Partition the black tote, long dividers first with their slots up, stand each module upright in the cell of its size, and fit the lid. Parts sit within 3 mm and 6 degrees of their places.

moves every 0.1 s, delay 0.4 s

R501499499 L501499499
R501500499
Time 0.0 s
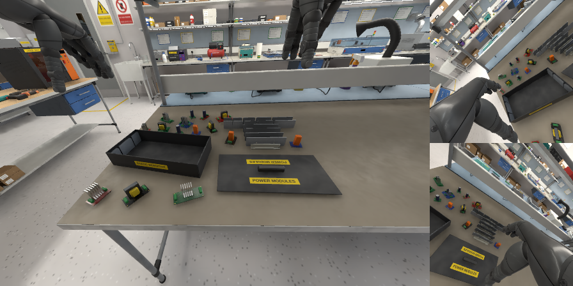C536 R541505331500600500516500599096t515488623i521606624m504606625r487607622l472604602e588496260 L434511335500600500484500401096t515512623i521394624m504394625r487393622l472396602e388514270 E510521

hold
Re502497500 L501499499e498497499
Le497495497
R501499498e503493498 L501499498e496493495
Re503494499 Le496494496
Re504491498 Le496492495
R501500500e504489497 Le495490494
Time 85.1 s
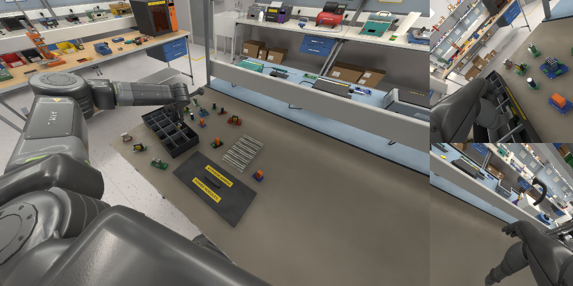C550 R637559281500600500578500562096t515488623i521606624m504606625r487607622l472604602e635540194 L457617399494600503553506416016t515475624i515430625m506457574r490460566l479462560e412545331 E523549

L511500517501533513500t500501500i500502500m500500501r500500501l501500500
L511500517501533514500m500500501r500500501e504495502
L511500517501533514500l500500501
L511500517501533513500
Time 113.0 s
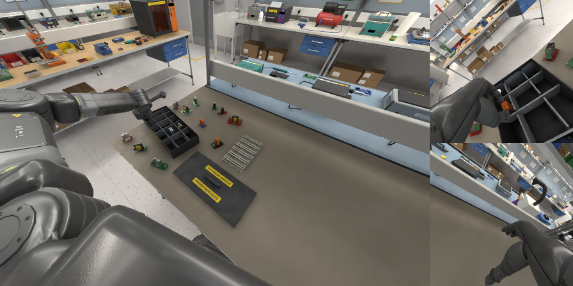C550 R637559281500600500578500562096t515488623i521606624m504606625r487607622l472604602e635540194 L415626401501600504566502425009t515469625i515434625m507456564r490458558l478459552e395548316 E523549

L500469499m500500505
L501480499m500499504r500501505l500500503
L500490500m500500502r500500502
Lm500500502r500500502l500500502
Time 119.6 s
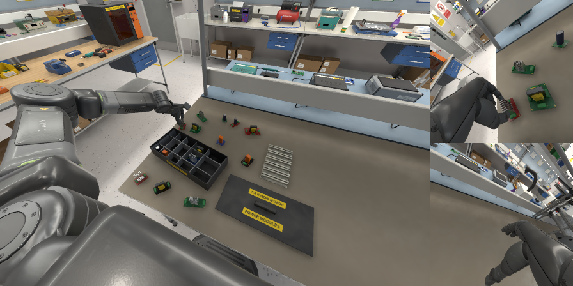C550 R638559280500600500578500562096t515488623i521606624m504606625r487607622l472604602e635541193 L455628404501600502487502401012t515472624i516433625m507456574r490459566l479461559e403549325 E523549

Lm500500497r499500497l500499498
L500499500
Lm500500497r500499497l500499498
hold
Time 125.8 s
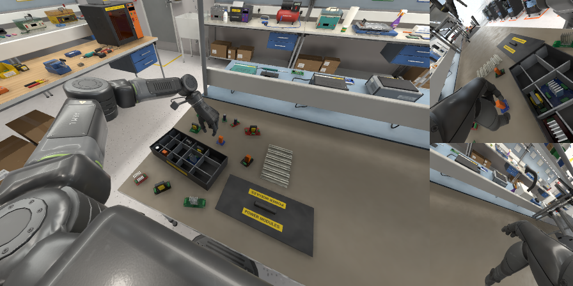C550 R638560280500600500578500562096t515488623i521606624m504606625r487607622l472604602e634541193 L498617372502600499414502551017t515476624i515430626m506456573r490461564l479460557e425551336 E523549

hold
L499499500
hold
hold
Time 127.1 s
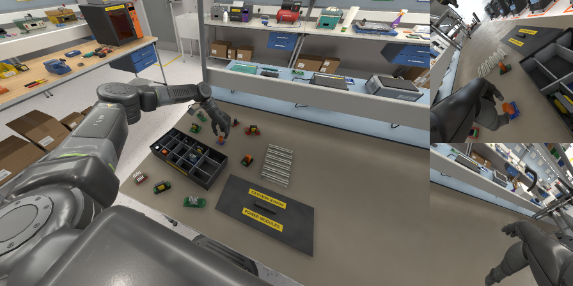C550 R638559280500600500578500562096t515488623i521606624m504606625r487607622l472604602e634541193 L509626374502600499413502549017t515476624i515431626m506456574r490460566l478460559e436557339 E523549

Lt501497499i501505498
Lt501492497i502510496m500500498r500500498l500500499
L499495500t501486496i502514495m500500497r500500497l501500497
L499486500t501485495i502513495m500500497r500500497e498489500
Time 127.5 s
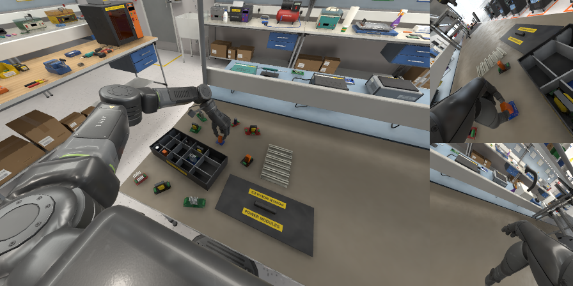C550 R638559280500600500578500562096t515488623i521606624m504606625r487607622l472604602e634541193 L509628375502600499413502549008t515471624i515438626m506456574r490460566l478460559e436558339 E523549

L499472499i502514495m500500497r500500497l501499498
L497460499t502485496m500500497r500500497l500500498
L487458499m500500497r500500497l500500498
L469466500500502500500m500500497r500500497l500500498
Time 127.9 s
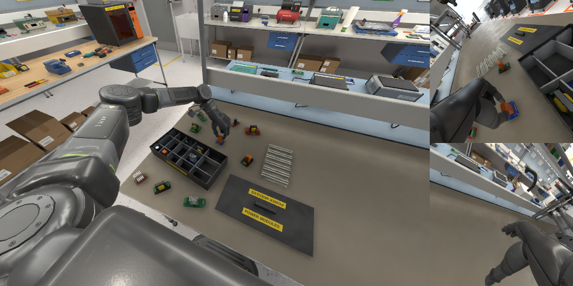C550 R638559280500600500578500562096t515488623i521606624m504606625r487607622l472604602e634541193 L509628374502600499413502549007t515471624i516441625m506456573r490460564l479460558e436558339 E523549

L450479499e464489489
L437490499499503500500m500500497r500499497l500499498e460492485
L431497499499503500500e460496483
L430499500499504500500m500500497l500499498
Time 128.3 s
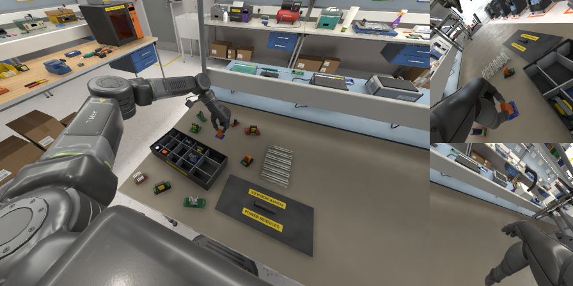C550 R638560280500600500578500562096t515488623i521606624m504606625r487607622l472604602e634541193 L508615375502600499413502549007t515470624i516441625m506456569r490460561l479460555e433551339 E523549

L434500499500504500500
L441499499500503500500m500499498r500499499
L455501499
L473506499499501501500
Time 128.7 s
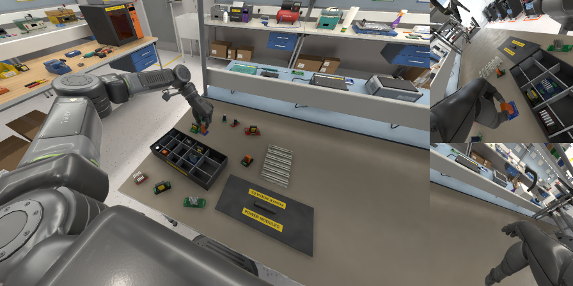C550 R638560280500600500578500562096t515488623i521606624m504606625r487607622l472604602e634541193 L486610374502600499415502552007t515470624i516441625m507456566r490459558l478459552e418548334 E523549

L487507500r499498499
L496504500
hold
hold
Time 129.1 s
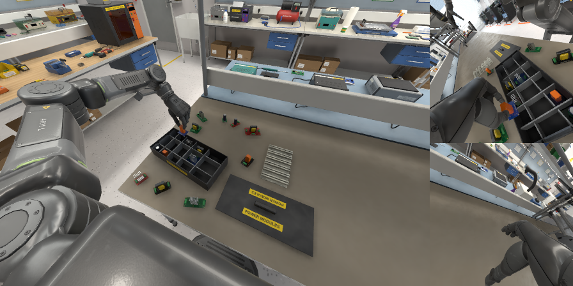C550 R638559280500600500578500562096t515488623i521606624m504606625r487607622l472604602e635541193 L463610374503600499417503556007t515470624i516441625m507455563r490458556l478458551e406549327 E523549

hold
hold
L500503498502499500500t502487497i502512496
L500506497503497499500t502490497i501510497
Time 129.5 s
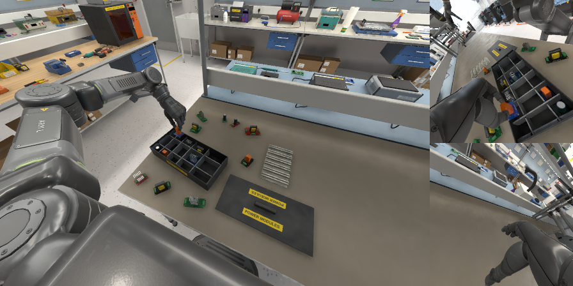C550 R638560280500600500578500562096t515488623i521606624m504606625r487607622l472604602e635541193 L459612374502600498417503556007t515470624i516441625m507455563r490457556l478458551e405550326 E523549

L500509497t502491498i501508498
L500510499t501493498i501507498e500500500
L501513501t501494499i501507498m500500501r500500501
L501514502501500500500i501506498r500501501l501500501
L500516501t500495499m500501502r500501502
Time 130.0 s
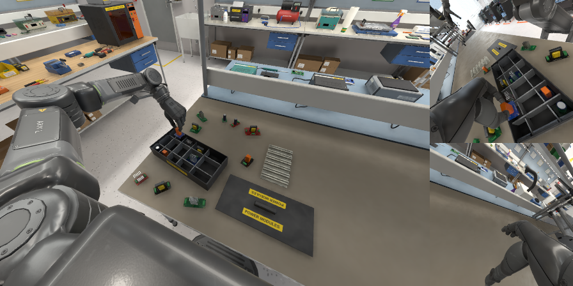C550 R638560280500600500578500562096t515488623i521606624m504606625r487607622l472604602e635541193 L459613373502600500416502555007t515470624i516440626m507455563r490457556l478458551e404550325 E523549

L500516500i500505499m500501502l501501502
L500515499m500501502r500500502
L501512498t500496499i500504499
L501509498t500499500i500502499m500499500r500500499l500500499
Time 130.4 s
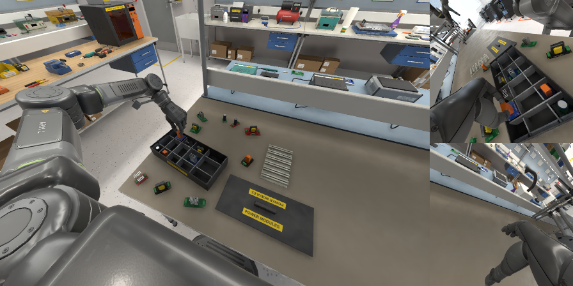C550 R638560280500600500578500562096t515488623i521606624m504606625r487607622l472604602e635541193 L460619374503600501416502554008t516471624i516440626m507455564r490457557l478458551e405551325 E523549

L500506499t500501500i500500499m500499499l500499499
L500503500t500501500i500499500
Lt500502500i500498500
Lt500502500i500497500
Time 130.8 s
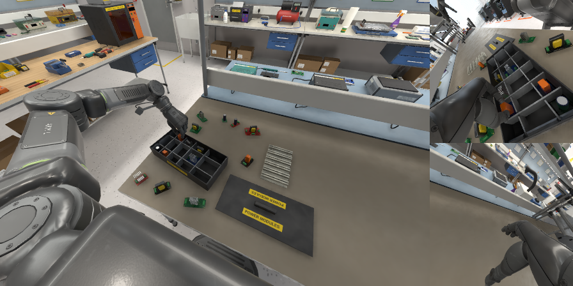C550 R638560280500600500578500562096t515488623i521606624m504606625r487607622l472604602e635541193 L460625374503600501416501554008t515471624i515439626m507456566r490458559l479459553e405554326 E523549

Lt501503500
hold
L499495500i500497500
L499488500t500503500
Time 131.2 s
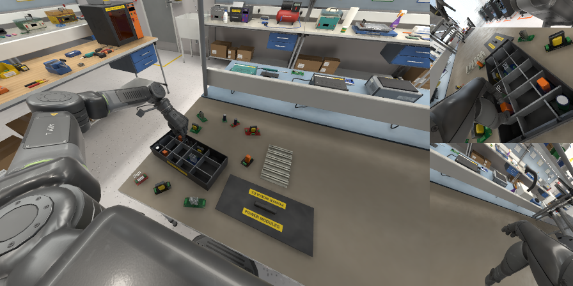C550 R638560280500600500578500562096t515488623i521606624m504606625r487607622l472604602e635541193 L460627373503600501416501554011t515473625i515438626m507455565r490458558l478459552e406554326 E523549

L503481500t500506500i500492500m500500502r500500502l500500502
L509475501501498500500t499510500i499488500
L524478505502496500500t499507500m500501507r500503504l501503503e506490505
L545487509503492499500m500501507r500503504l500501503e517492513
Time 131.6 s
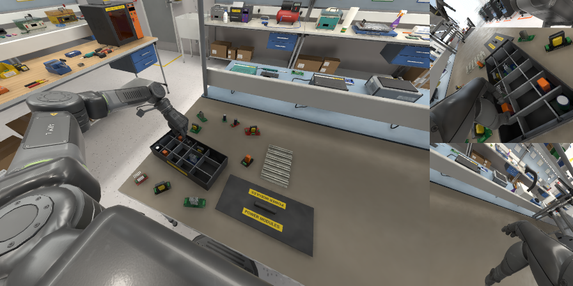C550 R638560280500600500578500562096t515488623i521606624m504606625r487607622l472604602e635541193 L460626373502600501416501554013t516474624i516436625m507455565r490458558l478458552e405554326 E523549

L563496512504490498500l500500503
L569499514505489498500m499500503r500500502l500500503
L570499514505489498500r500500502
L569499514505488498500t500499500m500500501e539498519
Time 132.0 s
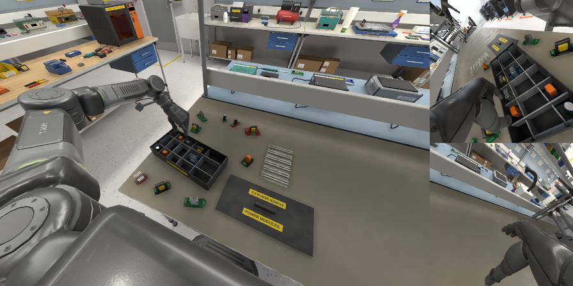C550 R638560280500600500578500562096t515488623i521606624m504606625r487607622l472604602e635541193 L464618374503600503415501552028t515483624i515424625m507456568r490459560l478460555e405551326 E523549

L569500514505488498500r500499501l501500501e542497517
L569499514506488498500r500499501e547497517
L569500514506488498500r500499501e549499514
L569499514506488498500e552498511
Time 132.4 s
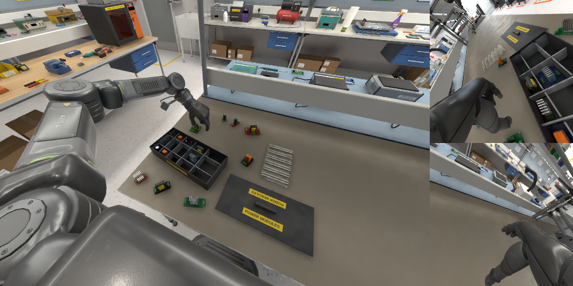C550 R638559280500600500578500562096t515488623i521606624m504606625r487607622l472604602e634541193 L489617380504600509408500540029t515484624i515423625m506456574r490461564l478460558e417550333 E523549

L569499514506489498500l500501500e556500508
L568499514506489498500e560500504
L562502512505489498500e559501500
L554505510505490498500
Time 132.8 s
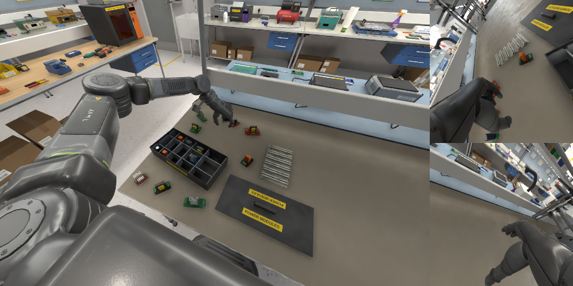C550 R638560280500600500578500562096t515488623i521606624m504606625r487607622l472604602e634541193 L516617386503599515403500524028t515483624i515423625m506456574r490460565l479460559e434550340 E523549

L537509508504493498500
L519513504
L505512502
L500507501
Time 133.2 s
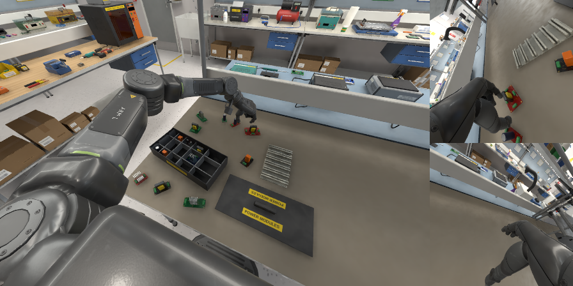C550 R638560280500600500578500562096t515488623i521606624m504606625r487607622l472604602e634541193 L543617391503597522400500510028t515483624i515423625m506456574r490460566l479461559e458550342 E523549

hold
hold
L499499499
L499500499
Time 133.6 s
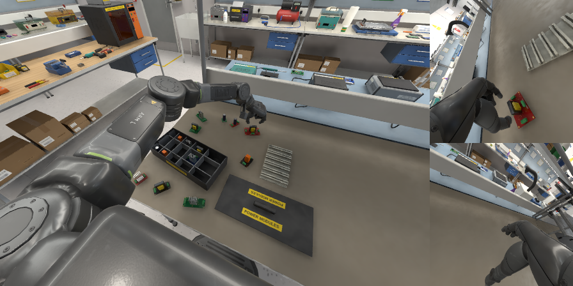C550 R638560280500600500578500562096t515488623i521606624m504606625r487607622l472604602e634541193 L553622394502597525400501504028t515483624i515423625m506456574r490460566l479461559e468554340 E523549

L498504500
L498510500
L498512500
L499512499t500497500i500503500
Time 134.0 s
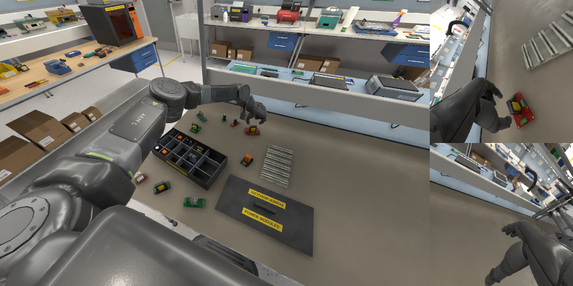C550 R638560280500600500578500562096t515488623i521606624m504606625r487607622l472604602e634541193 L553622394503597526400502504028t515483624i515423625m506456574r490460566l479461559e469554340 E523549

L499509499t500495500i500505500
L499507499t500495500i500505500
Lt500496500i500505500
Lt500496500i500505500
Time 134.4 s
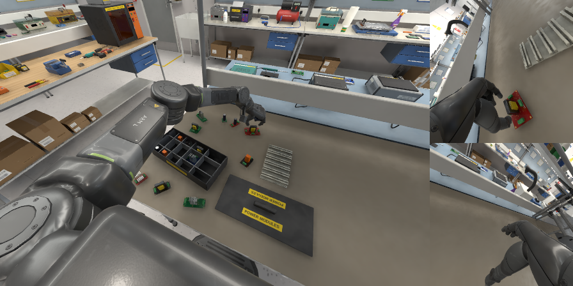C550 R638560280500600500578500562096t515488623i521606624m504606625r487607622l472604602e634541193 L553626394503597526400502504028t515483624i515423625m506456574r490460566l479461559e469557340 E523549

Lt500496500i500503500
Lt500498499
Lt500493498i501508498m500500498r500500499l500499499
Lt501488497i502514497m500500497r500500497l501500497
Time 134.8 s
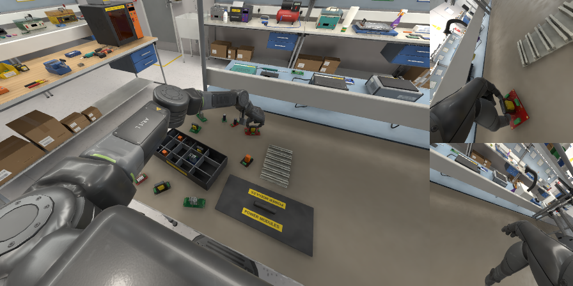C550 R638560280500600500578500562096t515488623i521606624m504606625r487607622l472604602e634541193 L553629394503597526400502504021t515478625i515428625m506456574r490460566l479461559e470559339 E523549

Lt501486497i502515496m500500497l501500497
Lt501486497m500500497r500500497l501499497
L498498499m500500497r500500497l501500497
Lt501485497m500500497r500500497l500500498
Lm500500497r500500497l500500498
hold
